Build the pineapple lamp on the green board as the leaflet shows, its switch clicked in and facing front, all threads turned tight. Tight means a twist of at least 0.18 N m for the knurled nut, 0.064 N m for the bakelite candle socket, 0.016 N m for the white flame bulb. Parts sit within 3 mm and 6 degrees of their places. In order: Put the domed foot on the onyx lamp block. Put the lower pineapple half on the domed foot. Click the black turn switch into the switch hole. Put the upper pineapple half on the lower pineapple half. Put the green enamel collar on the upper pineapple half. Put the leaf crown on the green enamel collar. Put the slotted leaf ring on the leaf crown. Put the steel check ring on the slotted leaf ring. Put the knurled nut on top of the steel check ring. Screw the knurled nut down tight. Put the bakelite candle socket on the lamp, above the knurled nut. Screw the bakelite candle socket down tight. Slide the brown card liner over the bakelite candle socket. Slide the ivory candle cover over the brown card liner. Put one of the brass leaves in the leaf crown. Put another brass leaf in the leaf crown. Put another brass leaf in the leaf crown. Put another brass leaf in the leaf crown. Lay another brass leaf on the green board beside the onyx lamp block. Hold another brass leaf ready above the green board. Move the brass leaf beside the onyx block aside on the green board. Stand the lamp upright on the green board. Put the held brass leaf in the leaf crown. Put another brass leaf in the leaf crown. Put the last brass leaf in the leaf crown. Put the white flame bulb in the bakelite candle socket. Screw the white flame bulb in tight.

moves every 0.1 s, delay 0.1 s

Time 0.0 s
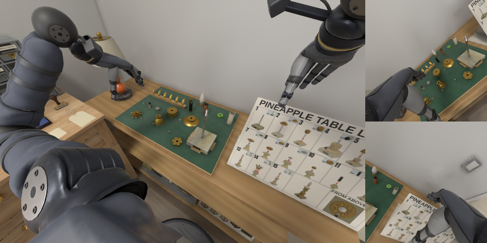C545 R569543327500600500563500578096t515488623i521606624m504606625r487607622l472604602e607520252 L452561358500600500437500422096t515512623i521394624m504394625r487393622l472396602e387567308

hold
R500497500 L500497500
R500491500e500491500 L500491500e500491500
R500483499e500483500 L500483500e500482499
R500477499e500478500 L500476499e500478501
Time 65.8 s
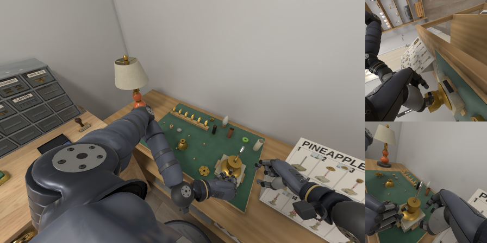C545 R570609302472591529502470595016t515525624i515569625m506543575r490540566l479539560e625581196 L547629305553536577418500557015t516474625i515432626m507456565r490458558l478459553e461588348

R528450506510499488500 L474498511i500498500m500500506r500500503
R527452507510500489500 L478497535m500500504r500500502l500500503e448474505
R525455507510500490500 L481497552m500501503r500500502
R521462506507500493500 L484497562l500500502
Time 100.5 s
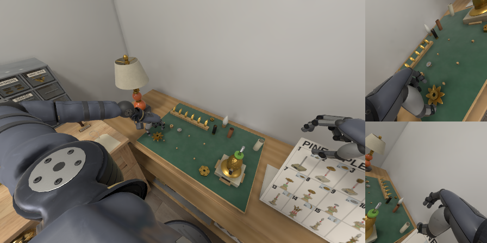C545 R591569308494587550492450586046t515516624i523578625m507577625r490540566l478539559e630559193 L464635371500600500417500444041t515492624i515415625m506457574r490459565l479461560e388553313

L500507500
hold
hold
hold
L500500500
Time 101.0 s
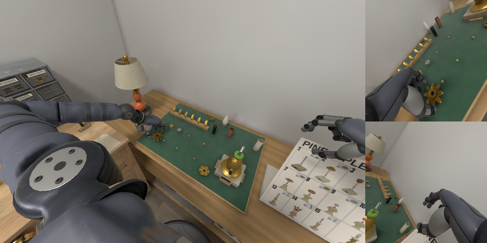C545 R591569308494587550492450586046t515516624i523578625m507577625r490540566l478539559e630559193 L464637371500600500417500444041t515492624i515415625m506457574r490459566l479461560e389553314

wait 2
L500505499t500497500i500502500
L501510499t500493500i500506500m500500498r500500499l500500498
L501513499t500497500i500503500m500500499r499500500l500500499
L500515500t500501500i499500500m500500501l500500501
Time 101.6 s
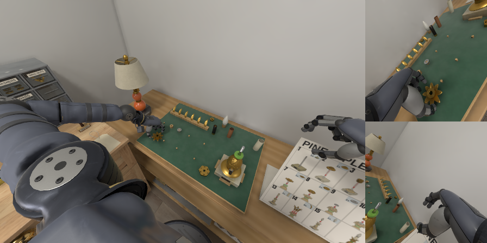C545 R591569308494587550492450586046t515516624i523578625m507577625r490540566l478539559e630559193 L464640371500600500417500444037t515489624i515417625m506457574r490459565l479461559e389553315

L500513500t500502500i500498500m500500501r500500501l500500501
L500508500
L500503500
hold
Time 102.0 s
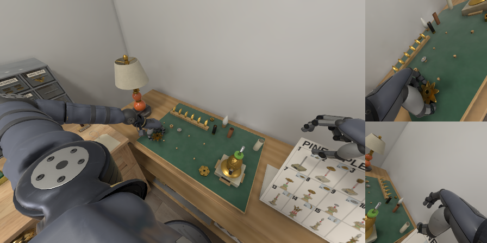C545 R591569308494587550492450586046t515516624i523578625m507577625r490540566l478539559e630559193 L464645371500600500417500444037t515489624i515417625m506457574r490460566l478461559e391553318

hold
hold
hold
Lt501493500i500507500
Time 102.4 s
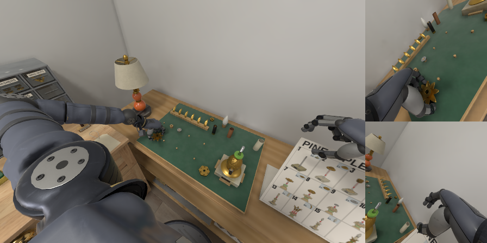C545 R591569308494587550492450586046t515516624i523578625m507577625r490540566l478539559e630559193 L464645371500600500417500444037t515489624i515417625m506457574r490460566l478461559e391553318

Lt500488500i500512500
Lt500488500i500512500
Lt500497500i500503500
Lt501495499i501506499m500500497r500500497l501500498
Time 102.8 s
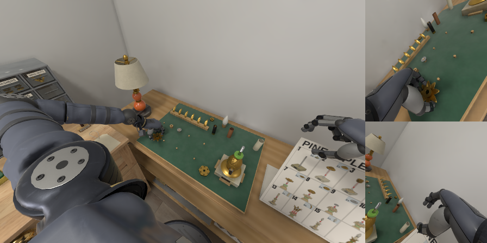C545 R591569308494587550492450586046t515516624i523578625m507577625r490540566l478539559e630559193 L465645371500600500417500444028t515483625i515423626m506457574r490460566l478461559e391553318

hold
Lt501492499i501509499m500500497r500500497l501500497
Li501508499m500500497r500500497
Lm500500497l500500498
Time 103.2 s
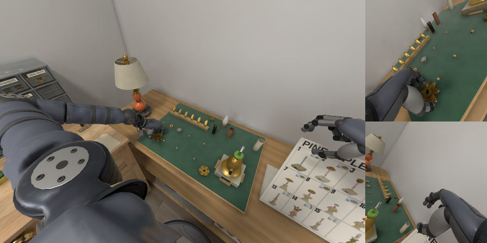C545 R591569308494587550492450586046t515516624i523578625m507577625r490540566l478539559e630559193 L465645371500600500417500444028t515483624i515423625m506456571r490460563l479461557e391553318

Lm500500497r500500497l500500498
hold
Lm500500497r500499497l500499498
hold
